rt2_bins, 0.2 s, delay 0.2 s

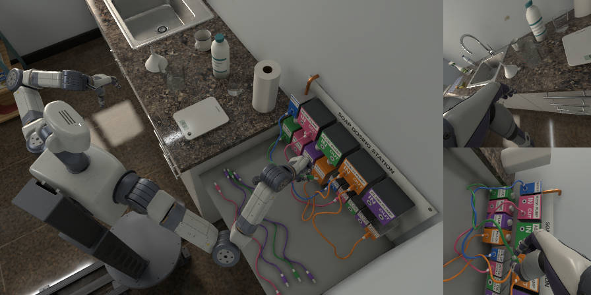R 423 -688 262, 16 -65 -74, 97 26 -1, 2, tips 15 35 123, 16 60 124, 7 45 62, -10 43 56, -22 42 51. L 402 198 271, 0 0 -100, -100 0 0, 96, tips 15 12 123, 21 -106 124, 4 -106 125, -13 -107 122, -28 -104 102. Base. Camera -152 -688 1375, 42 26 -87, 47 -88 -4

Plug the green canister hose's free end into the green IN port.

0 153 136 120 125 126 171 255 128 128 128 128 128 128 128 128 128 128 128 128 128 128 128 128 128 128 128 128 128 0 128 128 128 128 128 128 128 128 128 128 128 128 128 128 128 128 128 128
